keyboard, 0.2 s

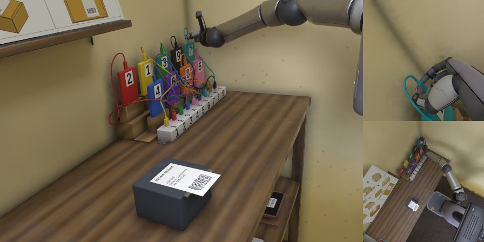R 8 187 1325, -83 15 53, 54 0 84, 2, tips 14 29 91, 15 48 92, 6 38 52, -8 36 47. Base. Camera 419, -3 38 93, 100 8 0

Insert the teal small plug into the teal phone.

> f1 s1 q1 x2
